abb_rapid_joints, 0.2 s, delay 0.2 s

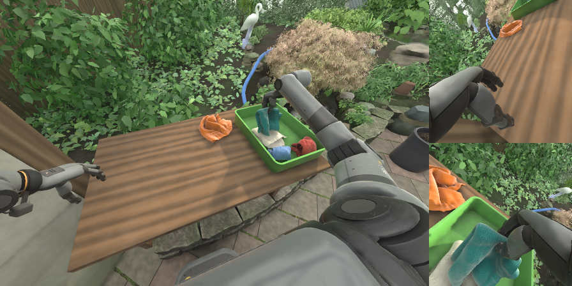R joints 31 60 -11 75 61 -69 1, 650 -515 131, -5 1 -100, 100 1 -5, 3, tips 13 39 122, 24 57 124, 6 60 125, -13 53 121. L joints 81 110 -101 134 93 -28 -5, 471 301 124, 1 0 -100, -76 65 -1, 69, tips 16 -4 124, 27 -90 125, 6 -90 125, -16 -90 121. Torso joints 607. Base. Camera 125 -27 581, 64 -23 -73, -33 -94 0
T_ROB_R: MoveAbsJ [31.4,60.0,-11.2,74.9,60.6,-69.0,1.4], vmax, fine, tool0;
T_ROB_R: g_MoveTo 3.5;
T_ROB_R: Set_thumb [12.9,38.8,122.2];
T_ROB_R: Set_index [24.4,57.4,124.4];
T_ROB_R: Set_middle [5.6,60.2,125.4];
T_ROB_R: Set_ring [-13.1,53.2,121.2];
T_ROB_L: MoveAbsJ [81.4,110.4,-100.7,134.1,93.3,-27.5,-4.5], vmax, fine, tool0;
T_ROB_L: g_MoveTo 69.4;
T_ROB_L: Set_thumb [16.5,-3.9,123.8];
T_ROB_L: Set_index [27.5,-89.6,124.9];
T_ROB_L: Set_middle [5.6,-90.0,124.8];
T_ROB_L: Set_ring [-16.5,-90.1,121.4];
Set_torso [606.5];
Set_base [0.0,0.0,0.0];

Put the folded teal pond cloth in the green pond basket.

T_ROB_R: MoveAbsJ [37.1,56.2,-15.0,65.9,59.1,-66.1,-1.7], vmax, fine, tool0;
T_ROB_R: g_MoveTo 0.0;
T_ROB_R: Set_thumb [19.6,61.2,112.7];
T_ROB_R: Set_index [23.5,44.5,118.4];
T_ROB_R: Set_middle [5.6,50.0,121.3];
T_ROB_R: Set_ring [-13.2,52.0,120.8];
T_ROB_L: MoveAbsJ [81.4,110.4,-100.7,134.1,93.4,-27.5,-4.6], vmax, fine, tool0;
T_ROB_L: g_MoveTo 70.0;
T_ROB_L: Set_thumb [16.6,-4.2,123.8];
T_ROB_L: Set_index [27.2,-89.1,124.9];
T_ROB_L: Set_middle [5.6,-90.2,124.8];
T_ROB_L: Set_ring [-16.2,-89.8,121.4];
